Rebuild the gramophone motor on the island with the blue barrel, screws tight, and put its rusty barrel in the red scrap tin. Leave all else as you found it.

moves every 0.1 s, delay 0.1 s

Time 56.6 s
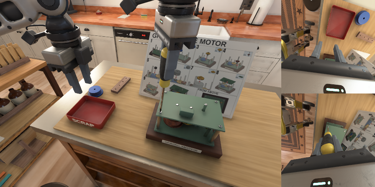C541 R518547317500600500479500598029e559477260 L459563325500600500530500596039e395527297 E518541

R500503500500453500500
R500503500500442500500
R500503500500440500500
R501503500500439500500
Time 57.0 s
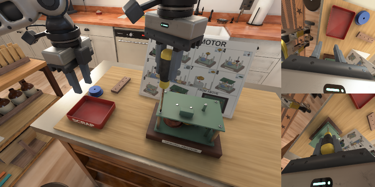C541 R517547316500600500419500559029e565482264 L459563325500600500530500596039e395527297 E518541

R501503501500439500500e513513510
R501503501499439500500
R500503501500439500500
R500503500500439500500
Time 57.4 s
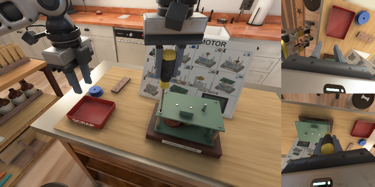C541 R517547316501600500403501474029e570487268 L459563325500600500530500596039e395527297 E518541

R501503501500439501500e509514508
R501503501500439501500
R500503501500439500500
R500503501500439500500
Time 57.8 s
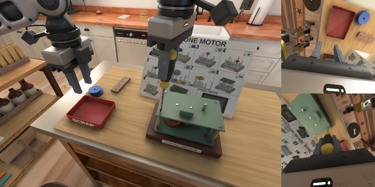C541 R517547316501600500470500404029e573493271 L459563325500600500530500596039e395527297 E518541

R500503501500439500500
R501503500500439501500e506512506
R500503500500439501500
R500503501500439500500
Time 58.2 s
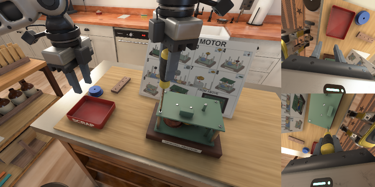C541 R518547316500600500556500417029e575498274 L459563325500600500530500596039e395527297 E518541

R500503501500439500500
R500503501500439500500
R500503500500439500500e501510505
R500503500500439500500
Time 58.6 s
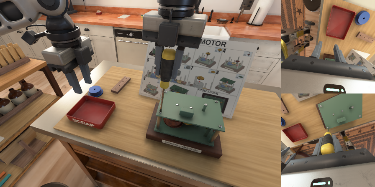C541 R518547316500600500600500492029e576503276 L459563325500600500530500596039e395527297 E518541

R500503500500443500500
R500503501499464500500
R500503501499486500500
R500503500500497500500
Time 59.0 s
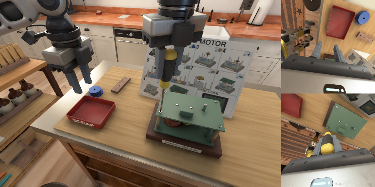C541 R518547317500600500594500535029e576506277 L459563325500600500530500596039e395527297 E518541

hold
hold
R500499501500502500500
R500495500500503500500
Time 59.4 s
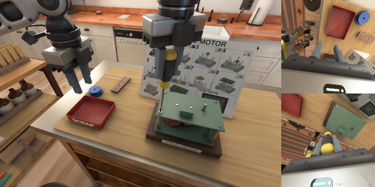C541 R518547317500600500594500534029e576506277 L459563325500600500530500596039e395527297 E518541

R500490500500503500500
R500488500500505500500
R501491504500524500500
R502496508500546500500
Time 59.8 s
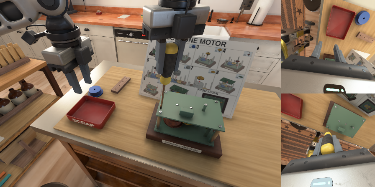C541 R518543318500600500600500508029e575504276 L459563325500600500530500596039e395527297 E518541

R503499510500557500500e496490496
R503500510500558500500e495489496
R503499510500558500500
R503499510500559500500
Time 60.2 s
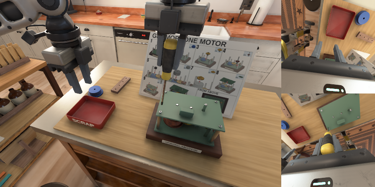C541 R519542322500600499570499429029e573500275 L459563325500600500530500596039e395527297 E518541

R503499510501559500500
R503499510501559500500
R503499509501558500500
R503499509500558500500e492492497
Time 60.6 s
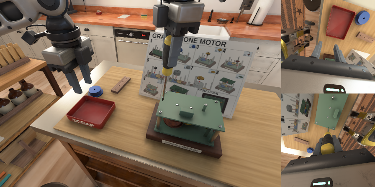C541 R521542326500600500491500400029e570497275 L459563325500600500530500596039e395527297 E518541

R503499510500559500500e491492497
R503499510500559500500e491493497
R503499509501559500500
R503499510501559500500
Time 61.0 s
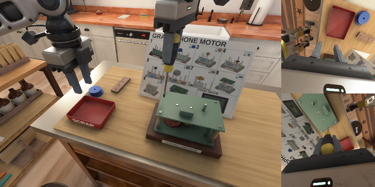C541 R522542330500600500417500444029e566494274 L459563325500600500530500596039e395527297 E518541

R503499510500558500500
R503499510500558500500
R503499510500559500500
R503499509500559500500
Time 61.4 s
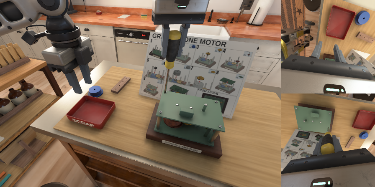C541 R523542334500600500401500517029e562494274 L459563325500600500530500596039e395527297 E518541

R503499509500559500500
R503499509500558500500e487499500
R503499510500558500500e486500500
R503499510501559500500
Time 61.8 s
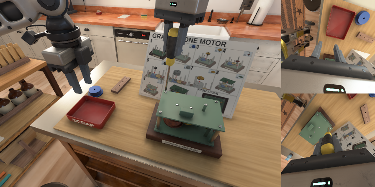C541 R525541339500600500459500591029e557494274 L459563325500600500530500596039e395527297 E518541

R503499510500559500500e491508505
R503499509500555500500
R501500505500534500500
R500500501500512500500
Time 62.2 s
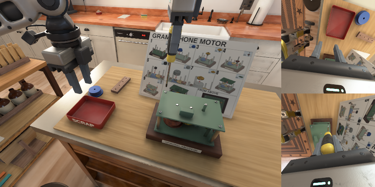C541 R525541342500600500520500598029e553496276 L459563325500600500530500596039e395527297 E518541

R500500500
hold
R501501500500503500500
R501508500500515500500
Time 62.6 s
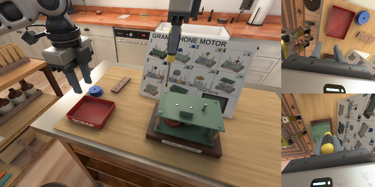C541 R525541342500600500523500597029e553496276 L459563325500600500530500596039e395527297 E518541

R501515500500525500500e506503504
R500517500500519500500e507505504
R500514500500503500500e507505504
R499508500500478500500e504504502
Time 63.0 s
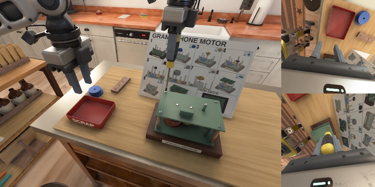C541 R526547342500600500544500590029e556498277 L459563325500600500530500596039e395527297 E518541

R500503500500456500500
R500503500499446500500
R500503500499444500500
R500503499500443500500
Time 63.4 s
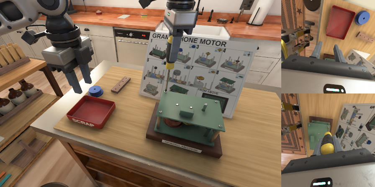C541 R525547342500600500465500594029e557500278 L459563325500600500530500596039e395527297 E518541

R500503499500443500500
R500503499499443500500
R500503499499443500500
R501503499499443500500
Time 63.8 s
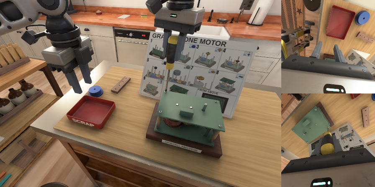C541 R525547341500600500412500547029e559501278 L459563325500600500530500596039e395527297 E518541

R501503499499443500500e503502501
R501503500499443500500
R501503500499443500500
R501503500499443500500
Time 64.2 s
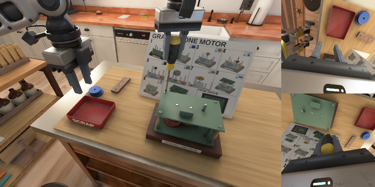C541 R526548341500600500410500456029e560503279 L459563325500600500530500596039e395527297 E518541

R501503499500443500500
R501503499500443500500
R501503500499443499500
R500503501499443499500
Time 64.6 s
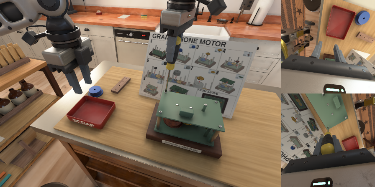C541 R526548341500600501462500408029e562504280 L459563325500600500530500596039e395527297 E518541

R501503501499443499500e499504500
R501503500499443500500
R501503500499443500500
R500503501499443500500
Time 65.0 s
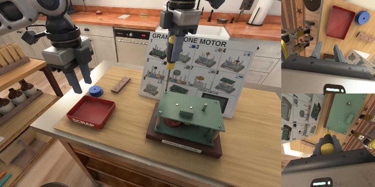C541 R526547342500600500543500410029e562506280 L459563325500600500530500596039e395527297 E518541

R500503501500443500500
R500503500500443499500
R500503500500443500500
R500503501499443500500
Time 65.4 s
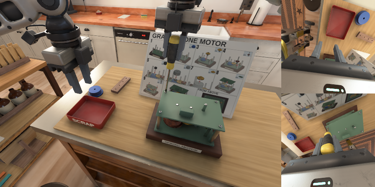C541 R526547342500600500598500481029e562507281 L459563325500600500530500596039e395527297 E518541

R500502501499447500500
R499498500500466499500
R500494500500491499500
R500494500500522500500
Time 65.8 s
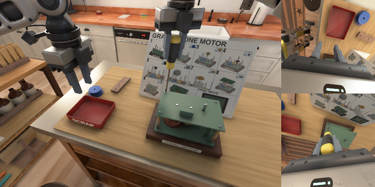C541 R526546342500600500598500518029e560508281 L459563325500600500530500596039e395527297 E518541

R500497499500547500500
R501500499500558500500e501494498
R501500500500560500500
R500500500500560500500
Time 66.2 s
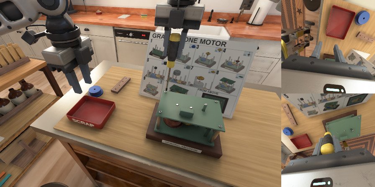C541 R526546342500600500583500444029e560506280 L459563325500600500530500596039e395527297 E518541

R500500499500560500500
R500499499500560500500
R500499499500560500500
R500500499501560500500
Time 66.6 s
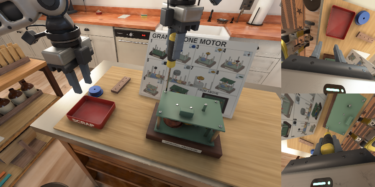C541 R526546341500600499508499400029e560505280 L459563325500600500530500596039e395527297 E518541

R499500499501560500500
R500500500500560500500e497494497
R499500500500560500500
R499500500500560500500
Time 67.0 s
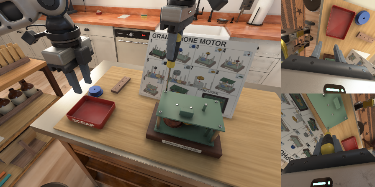C541 R526546341500600500421500439029e560502279 L459563325500600500530500596039e395527297 E518541

R499500500500560500500
R500500500500561500500
R499500500500560500500
R499500500500560500500
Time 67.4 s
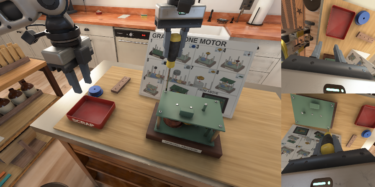C541 R525546341500600500403500524029e559501278 L459563325500600500530500596039e395527297 E518541

R500499501500560500500
R500499501500560500500
R500500500500560500500
R499500500500560500500
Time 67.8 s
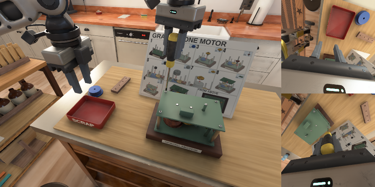C541 R525546342500600500458500591029e558500278 L459563325500600500530500596039e395527297 E518541

R500500500500556500500
R500500501500536500500
R500500500
R500500500500502500500
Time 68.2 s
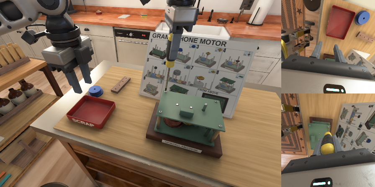C541 R525546342500600500500500600029e557499277 L459563325500600500530500596039e395527297 E518541

hold
R500500500
R500504500
R501507500500496500500
R501506499500476500500
